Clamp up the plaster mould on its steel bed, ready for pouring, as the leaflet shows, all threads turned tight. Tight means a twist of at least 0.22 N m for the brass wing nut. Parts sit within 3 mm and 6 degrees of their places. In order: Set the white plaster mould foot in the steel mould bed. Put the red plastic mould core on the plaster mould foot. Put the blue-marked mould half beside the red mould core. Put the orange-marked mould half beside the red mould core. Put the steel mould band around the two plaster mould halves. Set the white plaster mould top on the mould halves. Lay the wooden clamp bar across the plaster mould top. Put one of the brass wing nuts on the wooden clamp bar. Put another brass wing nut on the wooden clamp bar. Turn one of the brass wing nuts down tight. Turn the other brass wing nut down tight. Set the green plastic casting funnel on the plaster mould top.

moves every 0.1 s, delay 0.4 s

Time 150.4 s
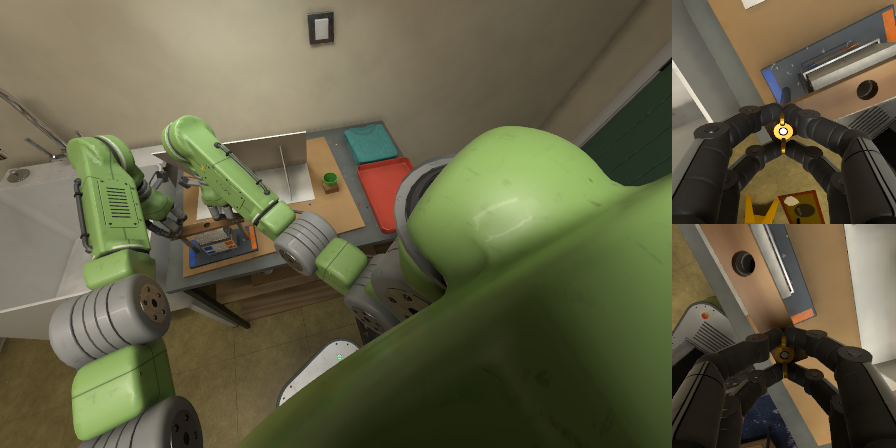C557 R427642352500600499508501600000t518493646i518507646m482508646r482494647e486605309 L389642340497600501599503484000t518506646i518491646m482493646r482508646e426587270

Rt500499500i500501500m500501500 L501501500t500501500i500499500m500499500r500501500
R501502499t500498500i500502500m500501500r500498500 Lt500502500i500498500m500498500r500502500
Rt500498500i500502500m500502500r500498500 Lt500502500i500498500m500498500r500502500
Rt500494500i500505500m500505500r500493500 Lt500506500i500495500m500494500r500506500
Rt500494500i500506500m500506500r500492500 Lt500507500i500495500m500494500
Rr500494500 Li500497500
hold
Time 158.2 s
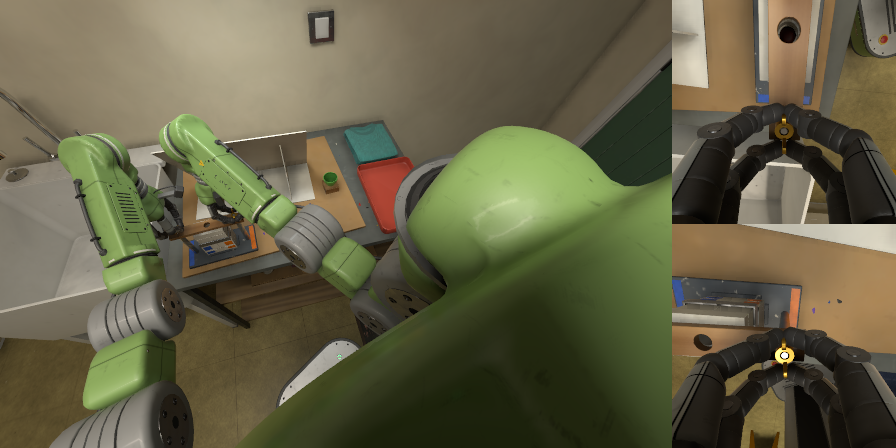C557 R427641351500600500592500539000t518494646i518507646m482507646r482495646e488596306 L390641339500600500533500406000t518506645i518493646m482494646r482507646e423601273

R501499498500561500500e499498501 L501498499500560501500e500498502
R501499498499560500500 L500498498500561500500
R501499498499560500500 L500498498500561500500
R501499498500561500500 L500498499500561501500
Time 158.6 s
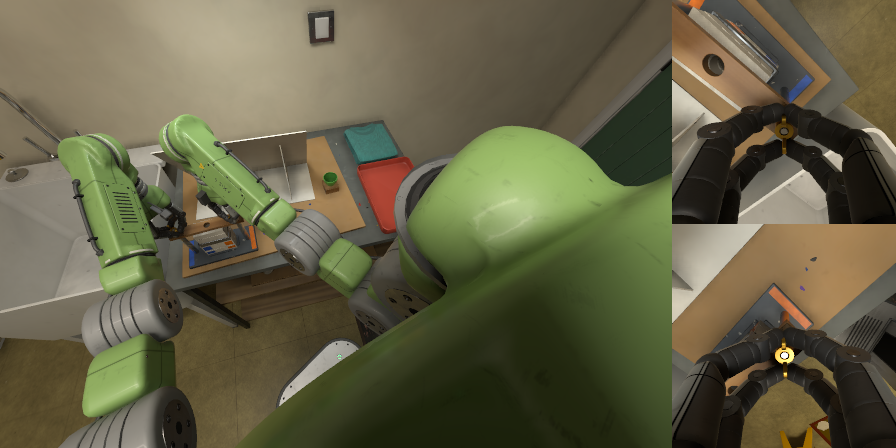C557 R427641351500600500584500446000t518494646i518507646m482507646r482495646e487601307 L390641339500600500440500420000t518506645i518493646m482494646r482507646e424599272

R501499498500560500500 L501498499500560501500
R501499498500560501500 L501498498500560500500
R501499498500560501500 L500498498500561500500
R501499498500560500500 L500498499500561500500
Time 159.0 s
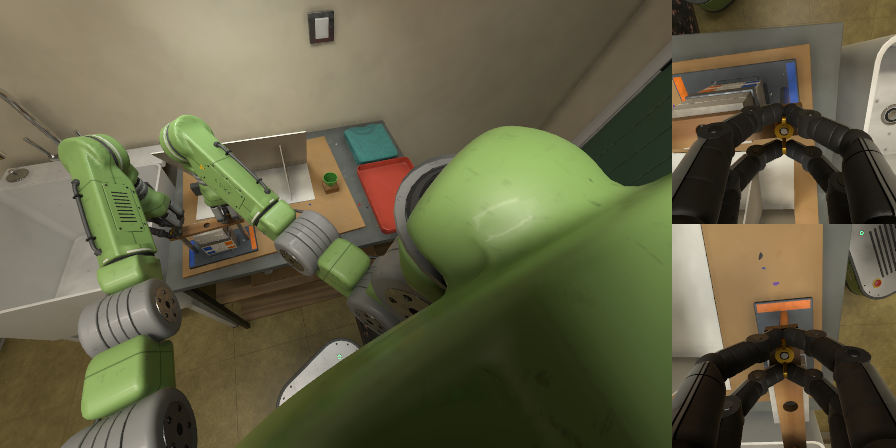C557 R427641351500600500524500403000t518494646i518506646m482507646r482495646e487602307 L390642339500600500401500483000t518506645i518493646m482494646r482507646e424598272

R500499498499560500500 L501498499501560500500
R500499498499560500500 L501498498501560500500
R500499498500560501500 L501498499501560500500
R500499498500560500500 L501498499500561501500
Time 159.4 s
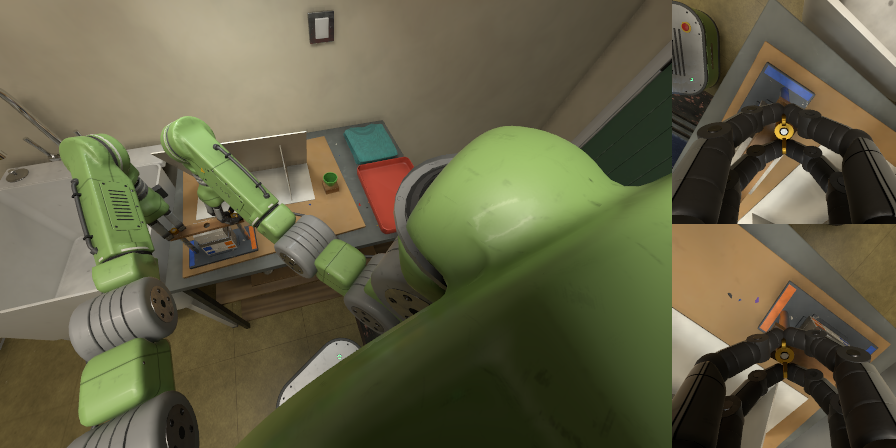C557 R427641351499600501433500426000t518494646i518506646m482507646r482495646e486607308 L389642339500600500431500572000t518506645i518493646m482494646r482507646e424594271

R500499498500560500500 L501498499500561500500e500485500
R500499499500561500500 L501498499500561500500
R500499499500560501500 L501498499500560500500e499494500
R501499499500560501500 L501498498500560500500e499502501
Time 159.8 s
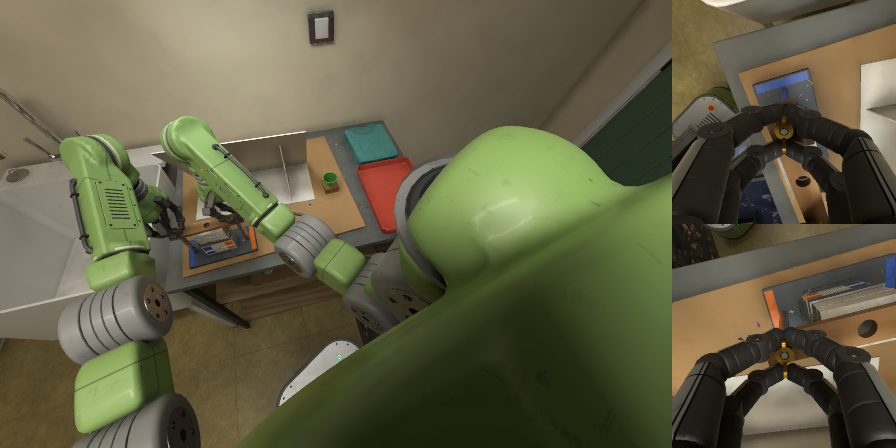C557 R427641351500600500400500503000t518494646i518506646m482507646r482495646e485607308 L389642339500600500510500599000t518506645i518493646m482494646r482507646e424591271

R501499499500559500500 L501498499500559500500
R501499499500554500500 L501498499500555500500
R501499499500546500500 L501498498500546500500e498498501
R501499499500528500500 L501498498500528500500
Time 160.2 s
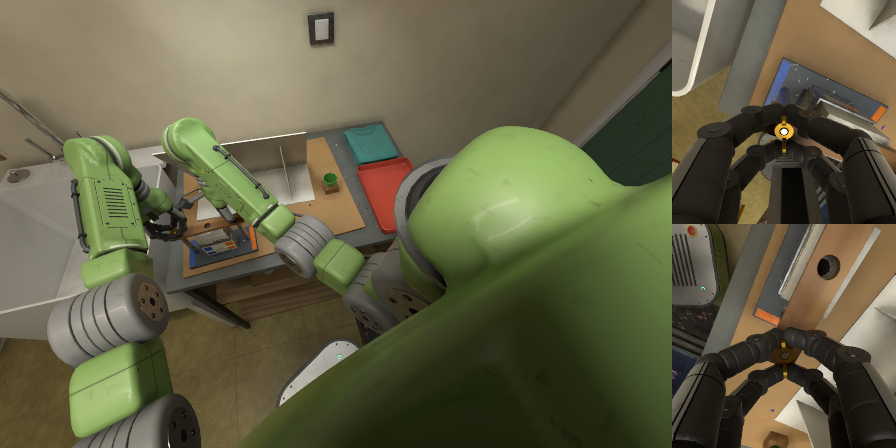C557 R427642351499600500437500578000t518494646i518506646m482507646r482495646e485608308 L389642339499600500583501556000t518506645i518493646m482494646r482507646e425587270

R501498499500511500500
hold
L501498498500500500500
hold
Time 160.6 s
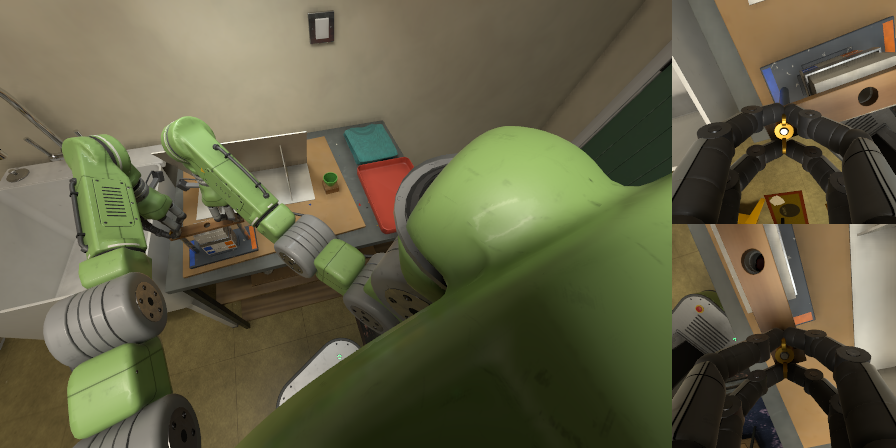C557 R427641351500600500504500600000t518494646i518506646m482507646r482495646e486607308 L390642339500600500599500488000t518506645i518493646m482494646r482507646e425586270

hold
Rt500515492i500478488m500476487r500523488 Lt500485492i500524487m500522487r500477487
Rt500499500i500499500m500499500r500501500 Lt500499500i500501500m500501500r500499500
R501499499i500501500m500501500r500499500 Lt500501500i500499500m500499500r500501500
Rt500499500i500501500m500501500 Lt500501500i500499500m500499500r500501500
Rt500499499i500501499m500501499r500499499 Lt500501499i500499499m500499499r500501499
Rt500498499i500502499m500502499r500498499 Lt500502499i500499499m500499499r500502499
Rt500493500i500507500m500507500r500492500 L500499499t500507500i500494500m500493500r500507500
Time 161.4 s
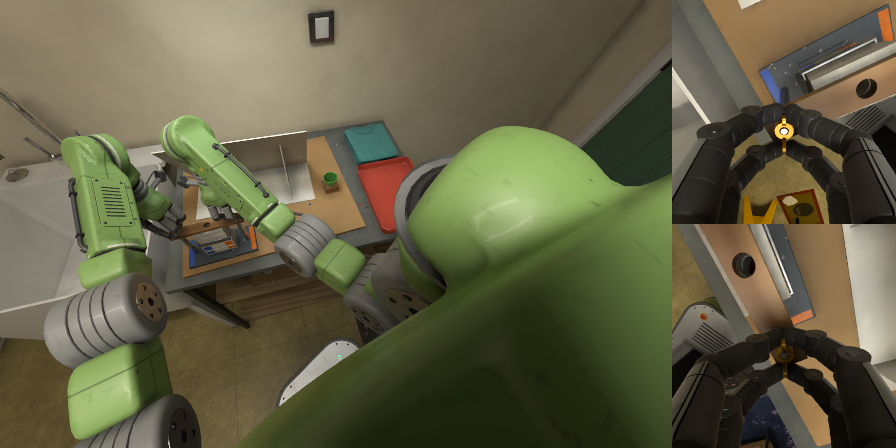C557 R427641351500600500508500600000t518493646i518507646m482508647r482493647e486607308 L390641339500600500599500484000t518507646i518492647m482494646r482508646e425586270

Rr500491500 Li500493500m500493500r500506500
Rt500496501m500504500r500494500 Li500495500
Rr500498500
hold
hold
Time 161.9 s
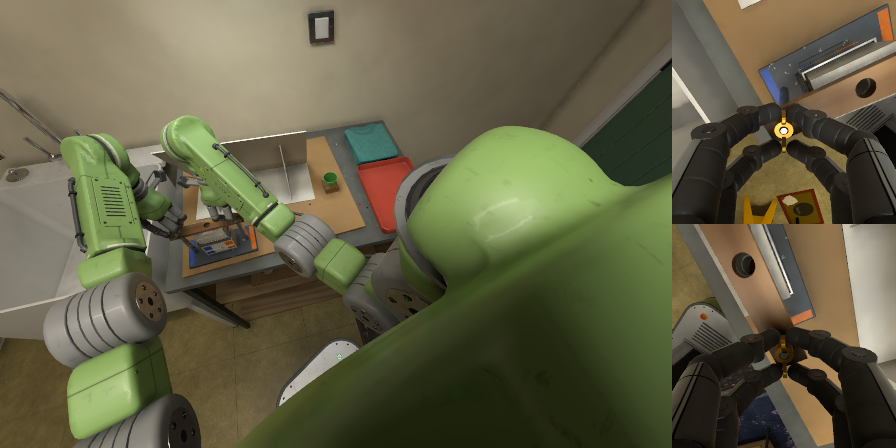C557 R427641351500600500508500600004t518490645i518510646m482511646r482491646e485607308 L390641339500600500599500484004t518509645i518490646m482491646r482511646e425586270

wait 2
R501495499 L501496499
R501490499 L501490498
R501487499500490500500 L501487498500490500500
R500487498500471500500 L501488498500471500500
R500490499501455500500 L500491499500455500500
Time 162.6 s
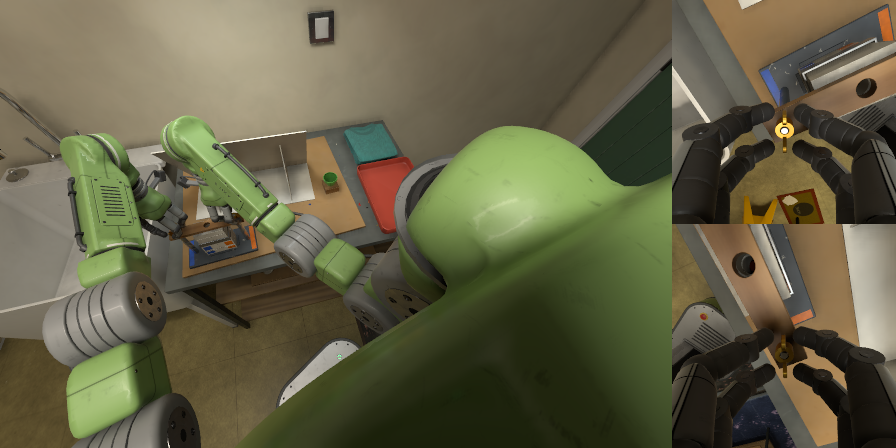C557 R427641351500600500508500600016t518484646i518516646m482516646r482484646e485607308 L389641339500600500599500484015t518515646i518484646m482484646r482516646e425586270

R500495499501445500500 L501494499501445500500
R501499499500441500500 L501498499500441500500
R501500499500440500500 L501500499500440500500
R501499499500440500500 L501499499500440500500
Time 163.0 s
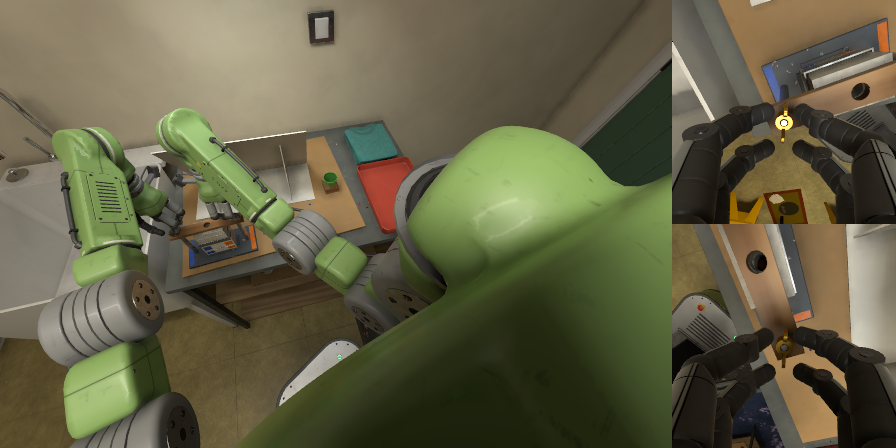C557 R427637351500600500490500599016t518484646i518516646m482516646r482484646e485602308 L389637339500600500600500502015t518515646i518484646m482484646r482516646e425585270

R501499499501440500500 L501499498500439500500
R501499499501441500500 L501499498501440500500
R500499498500440500500 L500499499501440500500
R500499498500440500500 L500500499500440500500
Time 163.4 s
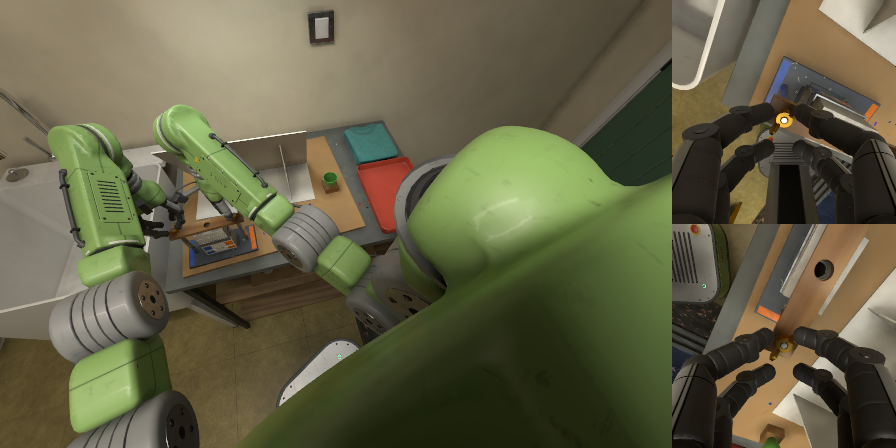C557 R427636351500600500427500569016t518484646i518516646m482516646r482484646e487598307 L389636339500600500575500566015t518515646i518484646m482484646r482516646e424588271

R501499499500440500500 L500499499500439500500
R501500499501440500500 L501499499500440500500
R501499499501440500500 L501499498500440500500
R501499499501440500500e498496501 L501499498500440500500e498502502
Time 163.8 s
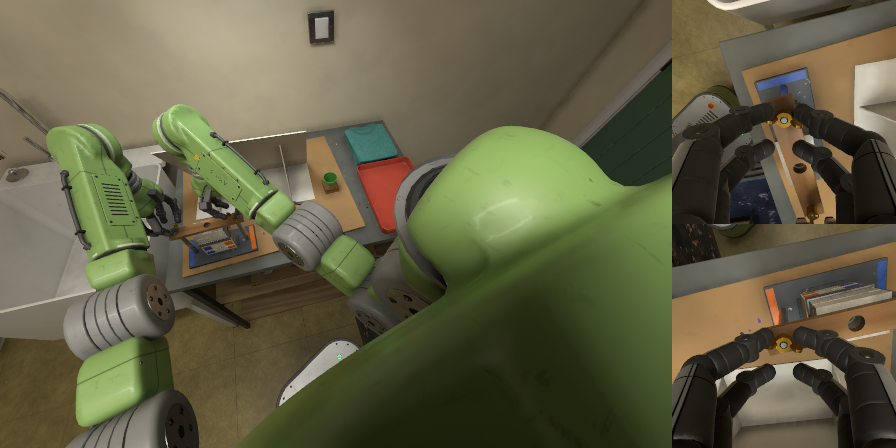C557 R427636351499600500402500479016t518484647i518516646m482516646r482484646e488594307 L389636339500600500487500599015t518515646i518484646m482484646r482516646e424593272

R501498499500440500500 L501499498500439500500
R501499499501440500500e498501502 L501499499500440500500e499500502
R500499499501440500500e497503502 L501499499501440500500e499498502
R500500499501440500500 L501499499501439500500
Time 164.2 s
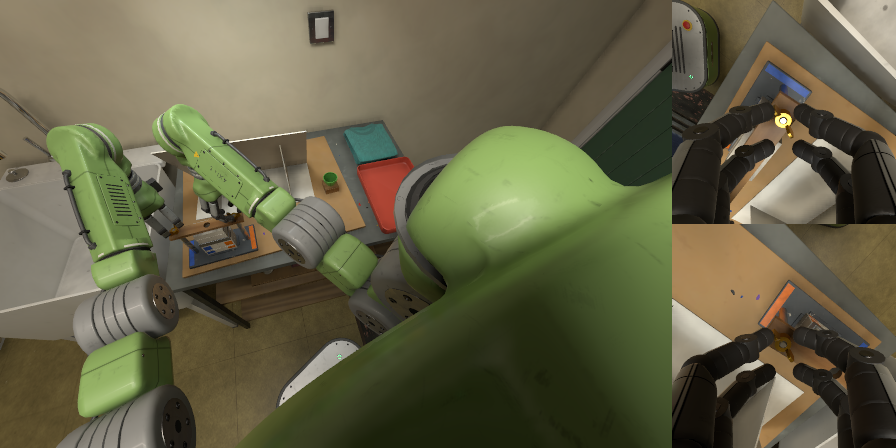C557 R427636351499600500453500412016t518484647i518516646m482516646r482484646e489590306 L389636339500600500416500554015t518515646i518484646m482484646r482516646e423596273

R501499499500440500500e498499502 L500499498500439500500e499501501
R501500499500439500500e498502502 L501499498500440499500e498498502
R501499499501439500500e498502502 L501499498501440500500e498498501
R501498499501440500500e499499501 L501499499501440500500e500500501
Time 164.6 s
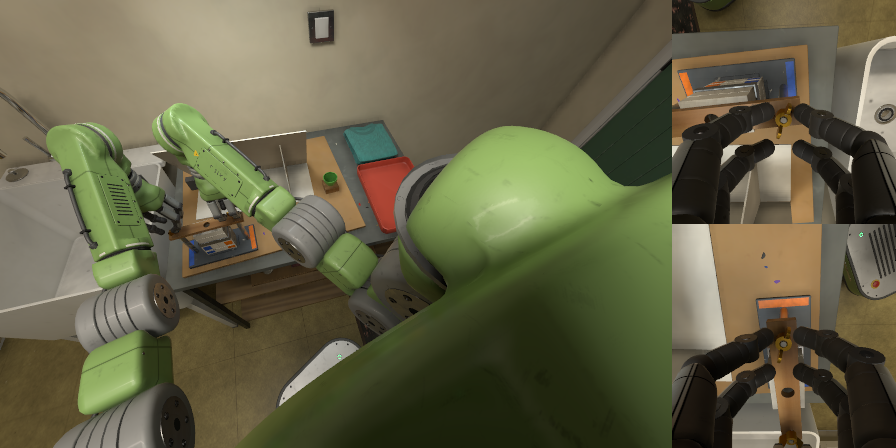C557 R427636351499600500536500407016t518484647i518516646m482516646r482484646e488590306 L389636339500600500404500471015t518515646i518484646m482484646r482516646e423596273

R501500498501440500500e499499501 L501499498500440500500e499500501
R501499498500440500500e498500501 L501499498500440500500e499499502
R501499499500440500500e498502502 L500499498500439500500e499498501
R500499500501440500500 L501499499501439500500
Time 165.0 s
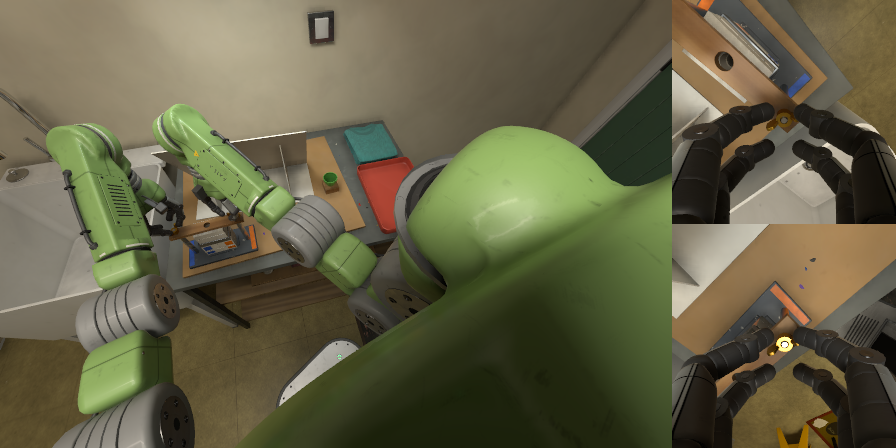C557 R427636351499600500595500468016t518484647i518516646m482516646r482484646e488590306 L389636339500600500461500408015t518515646i518484646m482484646r482516646e423597273

R500500499501440500500 L501499499501439500500
R501499498500442500500 L501499499500443500500
R501499499500449500500 L500499498500449500500
R501503499500463500500 L501503498500463500500
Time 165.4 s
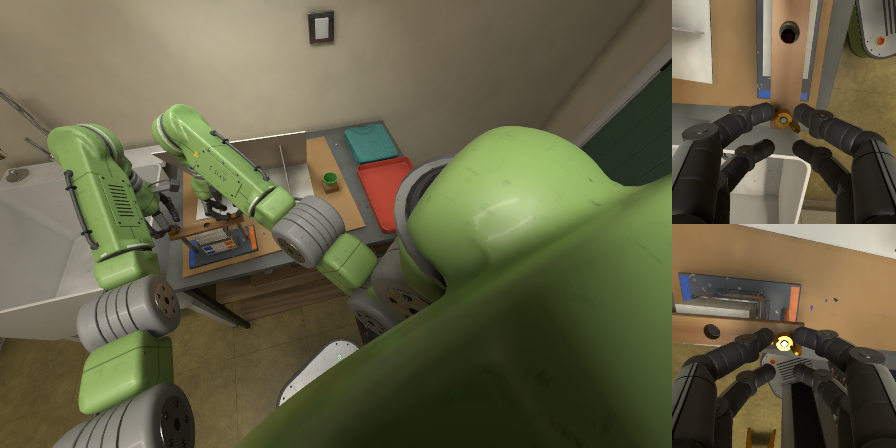C557 R427636351500600500586500551016t518484647i518516646m482516646r482484646e488590306 L389636339500600500545500411015t518515646i518484646m482484646r482516646e423597273

R500511499500482500500e499510501 L501510498501481500500e499504502
R501513499500495500500 L501513498
R501511499 L501510498
R501505499 L501505498
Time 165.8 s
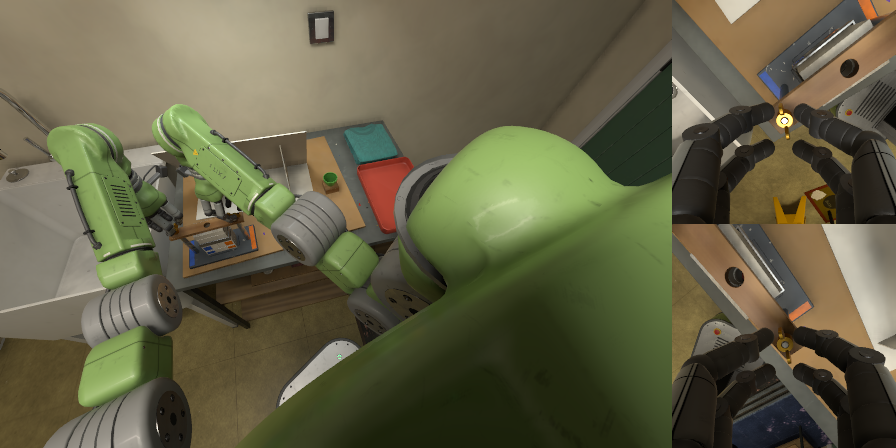C557 R427636351500600500522500597016t518484647i518516646m482516646r482484646e489586306 L389636339500600500596500471015t518515646i518484646m482484646r482516646e423599274

Le498505504
Le497504504
Le497503504
hold
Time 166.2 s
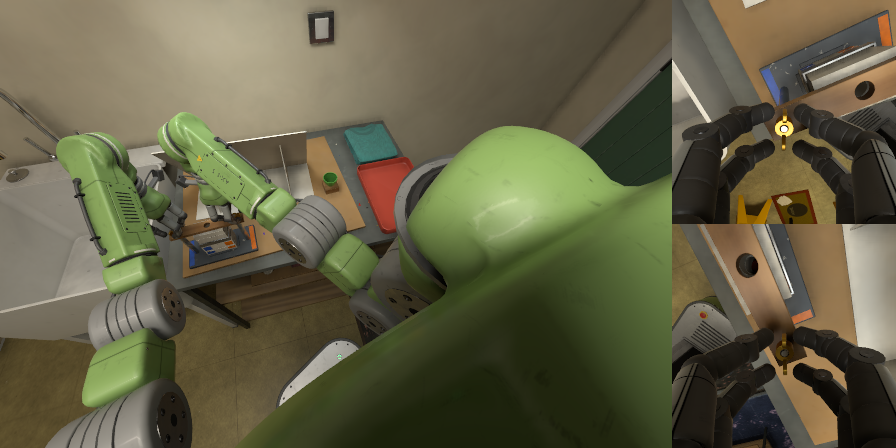C557 R427641351500600500506500600016t518484646i518516646m482516646r482484646e489589305 L389641339500600500599500488015t518515646i518484646m482484646r482516646e423602273

Rt500505500i500496500m500496500r500505500 Lt500496500i500504500m500504500r500496500e498502504
L500499499
Rt500505500i500495500m500496500r500505500 L500499499499500500500i500504500r500496500
Rt500505500i500495500m500496500r500505500 Lt500496500i500505500m500504500r500496500
Rt500505500i500495500m500496500r500505500 Lm500504500r500496500
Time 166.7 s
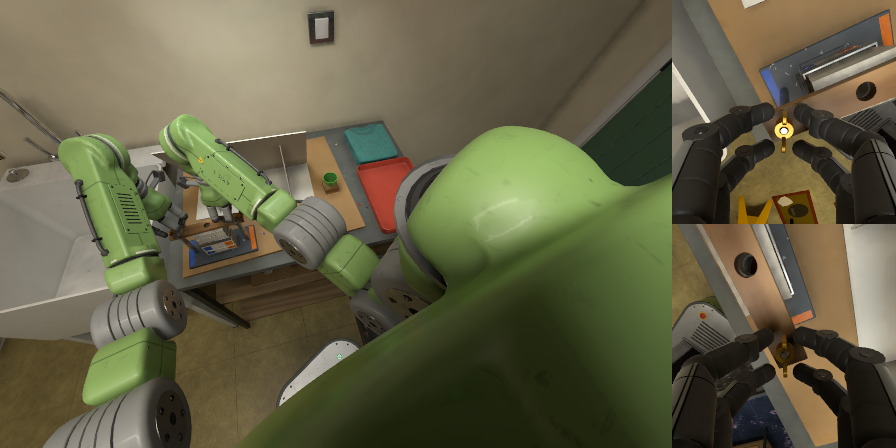C557 R427641351500600500506500600016t518484647i518516646m482516646r482484646e489590305 L389641339500600500599500487015t518515646i518484646m482484646r482516646e423602273

Rt500505500i500495500m500496500r500505500 Lt500496500i500505500r500496500
Rt501500500i500499500m500495500r500505500 Lt500501500i500505500m500504500r500496500
Rt500507497i500490496m500491496r500509496 Li500505500m500504500r500495500
R501500499500510500500t500519490i500474485m500475486r500525485 L501499499500511500500i500500499m500504500r500501500
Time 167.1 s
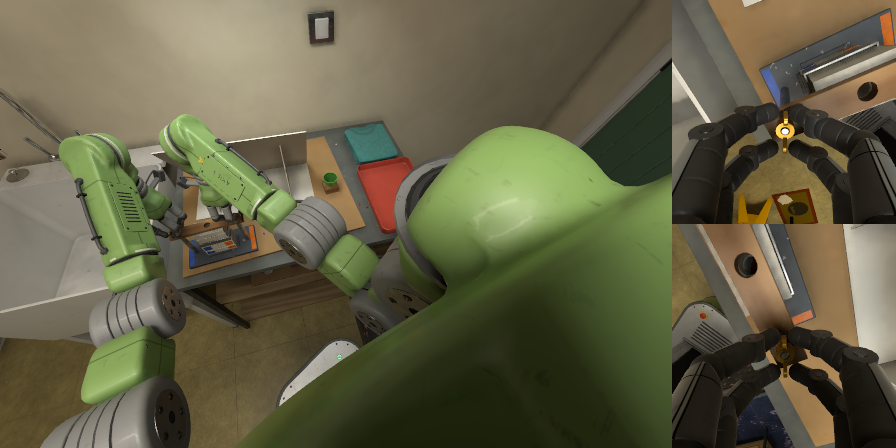C557 R427641351500600500506500600004t518491647i518511646m482511646r482489647e489590305 L389642339500600499599500487006t518511646i518488646m482488646r482512646e423602274

R501500499500529500500t500529481i500461471m500462472r500537471 L501500499500529500500t500493497i500510495m500508496r500490495
R501499499500546500500t500530479i500460469m500460469r500539469 L501500498500545500500t500481491i500526485m500524486r500474485
R501499499500555500500 L501499498500555500500t500472483i500539472m500536473r500460472
R501498499500558500500m500461470r500538471 L501498498500559500500t500471482i500541469m500538470r500458469
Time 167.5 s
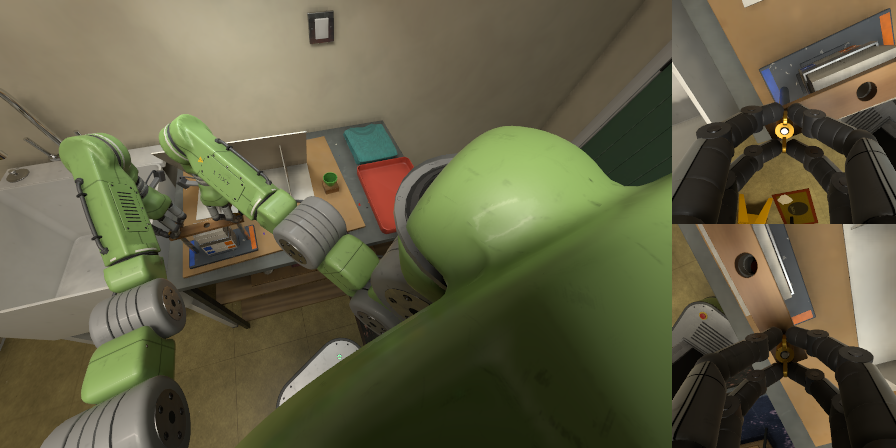C557 R427641351500600500506500600001t518492647i518509647m482509647r482493647e489590306 L389641339500600499599500487002t518510646i518492647m482492647r482509647e423602274

R501498499500560500500t500528481 L501498498500561499500t500472482i500540469r500459469
R501498499500560500500 L500498498500560500500
R502498499500560500500 L500498498500560500500r500460470
R502498499500561500500 L500498498500561500500
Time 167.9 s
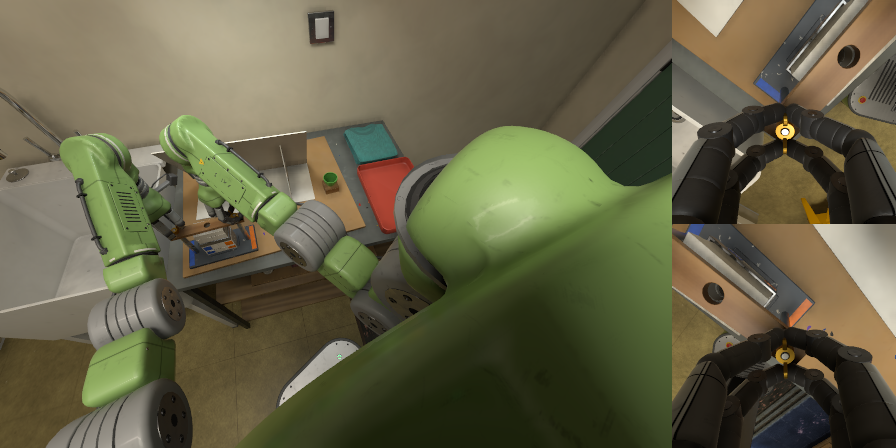C557 R427642351500600500550500586000t518495646i518507646m482508646r482495645e489593306 L389642339500600500583500445000t518508645i518494646m482494645r482508646e423601273

R501498499500561500500 L500498498500561500500
R501498498499560500500 L500498498501560500500
R501498498499560500500e497500503 L500498499501561500500e498499501
R501498498500560500500e498498501 L500498499500560500500
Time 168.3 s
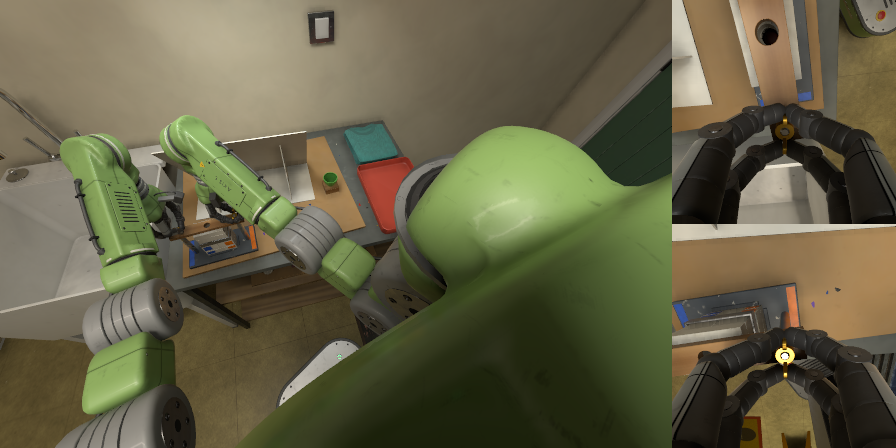C557 R427642351499600500600501508000t518494646i518507646m482507645r482495646e488598306 L390642339500600499501499400000t519507645i518494646m482495645r482507646e424599272

R501498498500561500500e499497501 L500498499500561501500e499495502
R501498498499561500500 L500498499500561501500
R501498498499560500500 L500498499501561500500
R501498498500560500500 L500498499500560500500
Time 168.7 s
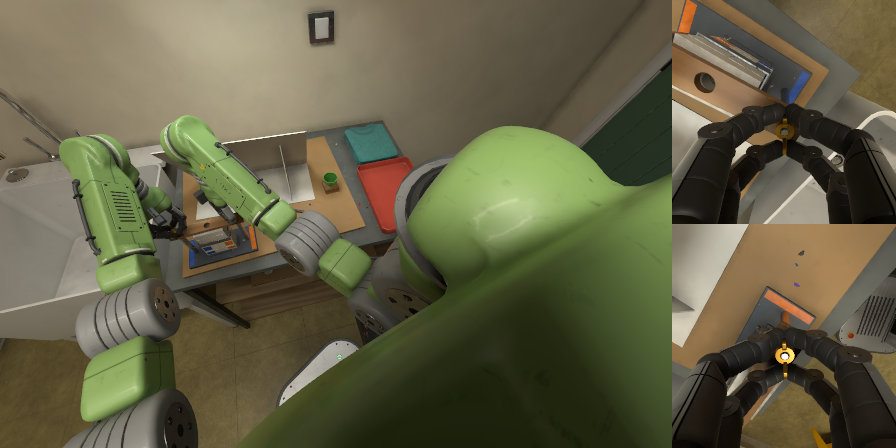C557 R427642351500600500571500429000t518494646i518507646m482507645r482495646e487601307 L390642339501600500424500435000t519507645i518494646m482495645r482507646e424597272

R500498498500560500500 L500498499500561500500
R500498498500560501500 L500498500500561500500
R500498498500560501500 L500498500501561500500
R500498498500560500500 L501498500501560500500
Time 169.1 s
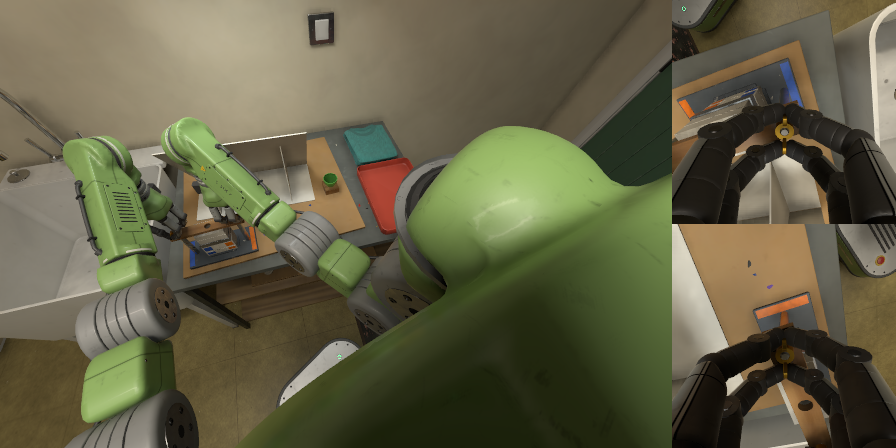C557 R427643351500600500492500400000t518494646i518507646m482507645r482495645e487604307 L390643339500600500401500516000t519507645i518494646m482494645r482507646e424596271

R500498498500561500500 L501498500501561500500
R500498498500560501500 L501498500500561500500
R500498499500560501500 L501498499500560500500
R500498499500560501500 L501498499500560500500e499493501
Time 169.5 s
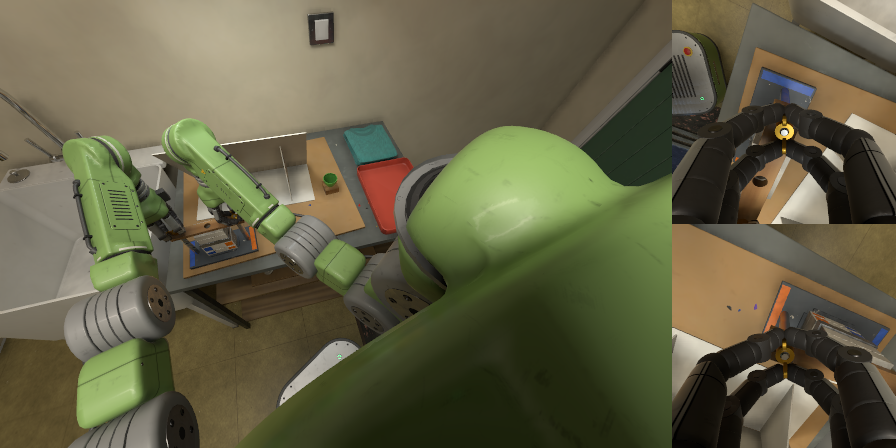C557 R427643351500600500419500442000t518494646i518507646m482507645r482495645e485608308 L389643339500600499448501586000t519506645i518494646m482494645r482507646e424592271

R500498499500560500500 L501498499501560500500e499499501
R500498499500560500500 L501498499500561500500
R500498499500561500500 L501498499500561499500e499498502
R501498499501557500500 L501498499500557499500
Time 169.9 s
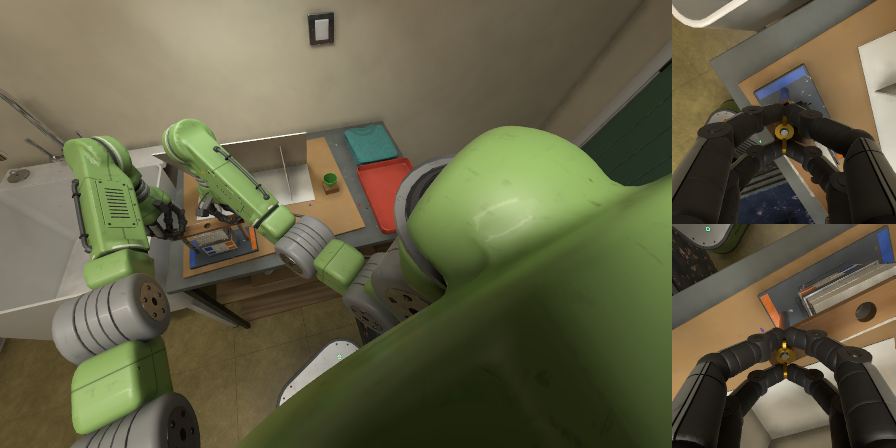C557 R427643351500600500403500525000t518494646i518507646m482507645r482495645e485608308 L389643339500600499532501595000t519507645i518494646m482494645r482507646e424588271

R501498499501551500500 L501498499500552500500
R501498499500537500500 L501498499500538500500e499498501
R501498499500519500500 L501498498500518500500i500541468m500537472
L501498498500505500500
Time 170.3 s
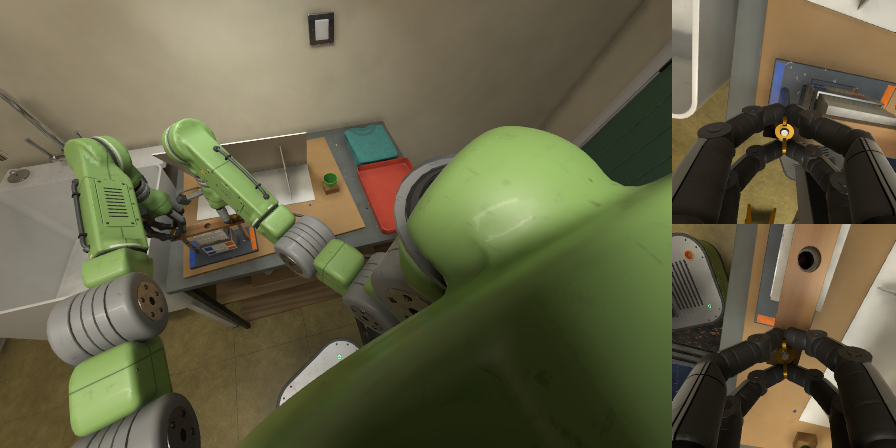C557 R427643351500600500456500590000t518494646i518507646m482507645r482495645e485608308 L389643339500600499593500537000t519507645i518494646m482494645r482507646e424587271

hold
hold
Rt500515492i500477488m500478488r500521488 Lt500485492i500523487m500521488r500477488
Rt500499500i500499500m500499500r500501500 Lt500499500i500501500m500501500r500499500
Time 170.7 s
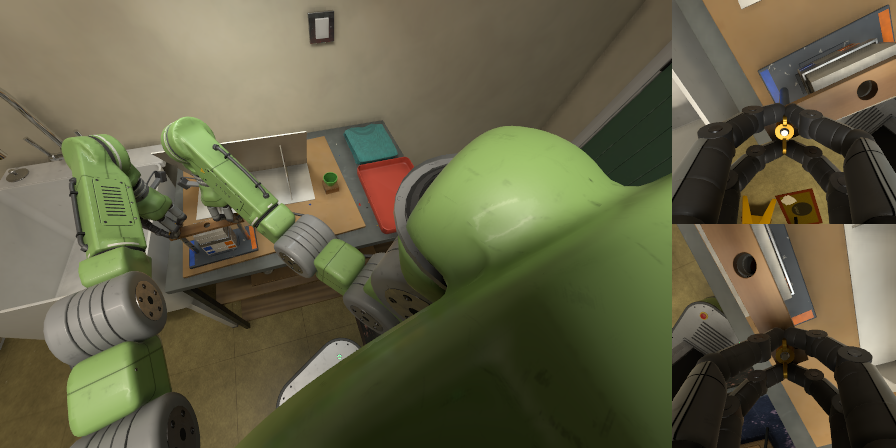C557 R427642351500600500508500600000t518494646i518507646m482507645r482495645e486607308 L390642339500600500599500484000t519507645i518494646m482494645r482507646e425586270

Ri500501500m500501500r500499500 Lt500501500i500499500m500499500r500501500
R501499499t500499500i500501500m500501500r500499500 Lt500501500i500499500m500499500r500501500
Rt500499499i500501499m500501499r500499499 Lt500502499i500499499m500499499r500501499
Rt500498499i500502499m500502499r500499499 Lt500502499i500499499m500499499r500502499
Rt500493500i500507500m500507500r500493500 Lt500506500i500493500m500494500r500506500
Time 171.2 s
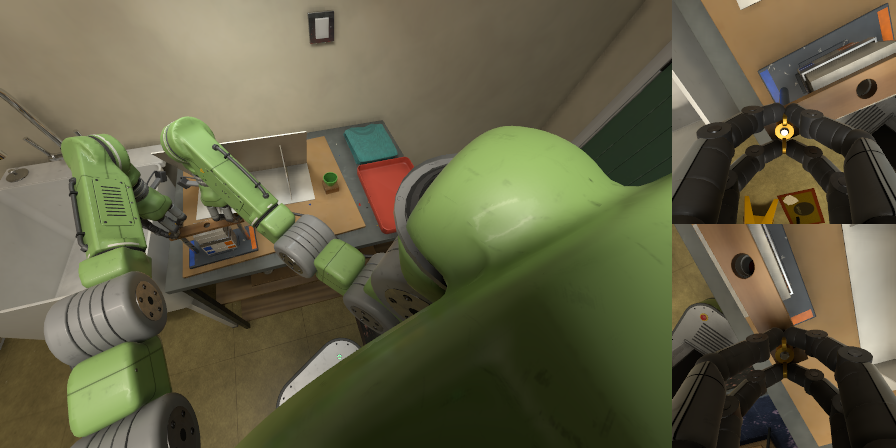C557 R427642351500600500509500600000t518492646i518508646m482509646r482493646e485607308 L389642339500600500599500483000t519508646i518492647m482493646r482508647e425586270

Rr500492500 Lt500505501m500493501
Ri500504501m500504501r500494501
Lt500502501
hold
hold
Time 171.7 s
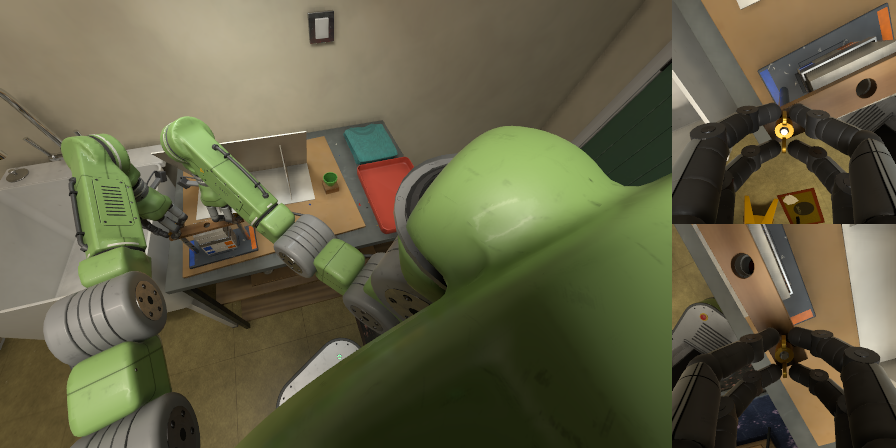C557 R427642351500600500509500600010t518487646i518513646m482513646r482488646e485607308 L389642339500600500599500483009t519513645i518488646m482489646r482513646e425586270

R501499499
hold
R501496499 L501496499
R501490499 L501490499
R501486499500490500500 L500486499500490500500
R500487498500471500500 L500487499500471500500
R500491499500455500500 L500491498500454500500
